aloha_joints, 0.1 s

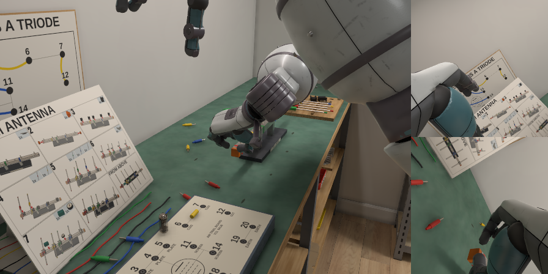R joints 91 -4 -97 86 29 -115 75, 642 184 97, 5 -57 -82, 100 -2 7, 10, tips 25 36 133, 26 78 135, 9 55 79. L joints 34 58 28 114 69 -78 1, 625 548 453, 42 -7 -91, -89 16 -42, 119, tips 21 14 152, 30 -130 154, 6 -130 154. Torso joints 508. Base. Camera 285 1056 498, 42 -83 -37, -89 -46 0
[0.589, 1.015, 0.486, 1.998, 1.208, -1.361, 0.017, 1.00, 0.021, 0.014, 0.152, 0.030, -0.130, 0.154, 0.006, -0.130, 0.154, 1.587, -0.070, -1.694, 1.502, 0.509, -2.003, 1.309, 0.08, 0.025, 0.036, 0.133, 0.026, 0.078, 0.135, 0.009, 0.055, 0.079, 0.508, 0.000, 0.000, 0.000]

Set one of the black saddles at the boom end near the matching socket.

[0.588, 1.014, 0.484, 1.999, 1.206, -1.360, 0.017, 1.00, 0.021, 0.013, 0.152, 0.030, -0.130, 0.154, 0.006, -0.130, 0.154, 1.677, -0.074, -1.705, 1.536, 0.614, -2.017, 1.337, 0.15, 0.024, 0.029, 0.134, 0.025, 0.086, 0.135, 0.009, 0.053, 0.087, 0.509, 0.000, 0.000, 0.001]
